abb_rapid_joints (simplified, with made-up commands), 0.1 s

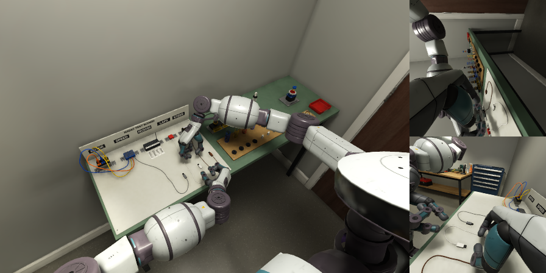R joints 90 24 -70 69 108 -81 -45, 727 5 862, -41 0 -91, 1 100 0, 9, tips 24 37 133, 26 79 135, 9 54 92. L joints 91 47 -102 134 -14 -56 19, 602 7 895, 86 9 -49, -14 99 -6, 9, tips 22 -37 153, 24 -78 155, 8 -55 93. Torso joints 456. Base. Camera 178 356 1769, 52 -39 -76, -55 -83 5
T_ROB_R: MoveAbsJ [90.3,24.2,-70.5,68.8,108.2,-80.6,-44.6], v10, fine, tool0;
T_ROB_R: g_MoveTo 9.3;
T_ROB_R: Set_thumb [24.1,37.1,132.8];
T_ROB_R: Set_index [26.1,79.2,135.0];
T_ROB_R: Set_middle [8.8,54.5,92.4];
T_ROB_L: MoveAbsJ [91.2,47.0,-102.2,133.8,-14.0,-56.3,18.8], v10, fine, tool0;
T_ROB_L: g_MoveTo 8.8;
T_ROB_L: Set_thumb [21.5,-37.4,153.2];
T_ROB_L: Set_index [23.7,-78.4,154.6];
T_ROB_L: Set_middle [8.4,-54.8,92.6];
Set_torso [455.5];
Set_base [0.0,0.0,0.0];

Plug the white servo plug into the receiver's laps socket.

T_ROB_R: MoveAbsJ [89.3,25.0,-70.4,70.5,108.1,-79.9,-43.5], v80, fine, tool0;
T_ROB_R: g_MoveTo 9.4;
T_ROB_R: Set_thumb [24.0,37.3,132.8];
T_ROB_R: Set_index [25.8,79.0,135.0];
T_ROB_R: Set_middle [8.8,54.5,92.0];
T_ROB_L: MoveAbsJ [91.0,46.5,-102.1,132.3,-14.2,-54.9,18.8], v60, fine, tool0;
T_ROB_L: g_MoveTo 9.1;
T_ROB_L: Set_thumb [21.6,-36.8,153.0];
T_ROB_L: Set_index [23.5,-78.7,154.6];
T_ROB_L: Set_middle [8.4,-54.8,92.8];
Set_base [0.0,0.1,0.0];
